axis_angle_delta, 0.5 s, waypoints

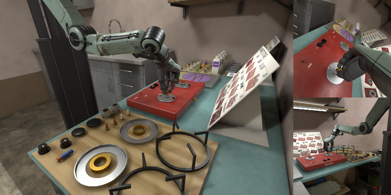R 386 509 98, 0 0 -100, -59 81 0, 9, tips 20 40 149, 31 67 150, 8 68 150, -14 52 67. Base. Camera 1005 258 373, -88 21 -43, 26 97 -4

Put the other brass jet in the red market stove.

position: 0.0 0.0 -0.9; rotation: 0.34 -0.92 -0.21 0.2; gripper: 0.0; thumb: -0.1 1.1 -0.4; index: -0.2 -0.5 -0.2; middle: 0.0 -0.7 -0.3; ring: 0.0 -0.1 0.1
base: 0.0 0.0 0.0
